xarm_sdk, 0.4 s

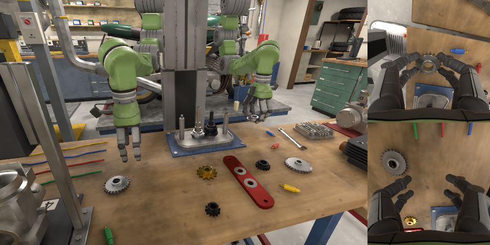R 530 -323 58, 0 0 -100, -100 4 0, 69, tips 18 -42 146, 18 42 146, -18 42 146, -18 -43 146. L 400 182 51, 0 0 -100, 99 15 0, 34, tips 19 24 146, 18 -26 146, -18 -31 146, -18 30 146. Base. Camera 1011 -288 363, -87 22 -43, 25 97 0
right.set_servo_cartesian([530.0, -323.3, 57.6, -179.9, 0.0, -92.3])
right.set_gripper_position(464)
right.move_thumb(18.0, -42.4, 146.3)
right.move_index(18.4, 42.4, 146.5)
right.move_middle(-18.4, 42.1, 146.2)
right.move_ring(-18.4, -43.3, 146.3)
left.set_servo_cartesian([400.5, 181.8, 50.7, -179.9, 0.0, 98.8])
left.set_gripper_position(230)
left.move_thumb(18.9, 24.2, 146.0)
left.move_index(18.4, -25.9, 145.8)
left.move_middle(-18.4, -31.2, 146.1)
left.move_ring(-18.4, 29.7, 146.1)
base.move(0.0, 0.0, 0.0)

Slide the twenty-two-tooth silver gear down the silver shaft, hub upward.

right.set_servo_cartesian([529.6, -323.8, 57.5, -179.8, 0.0, -92.3])
right.set_gripper_position(466)
right.move_thumb(18.0, -42.5, 146.3)
right.move_index(18.4, 42.8, 146.5)
right.move_middle(-18.4, 42.4, 146.2)
right.move_ring(-18.4, -43.0, 146.4)
left.set_servo_cartesian([415.5, 100.7, 111.6, -179.9, 0.2, 96.1])
left.set_gripper_position(130)
left.move_thumb(18.6, 11.7, 142.0)
left.move_index(18.4, -7.8, 140.3)
left.move_middle(-18.4, -10.7, 140.8)
left.move_ring(-18.4, 9.8, 140.9)
base.move(0.0, -0.1, 0.0)
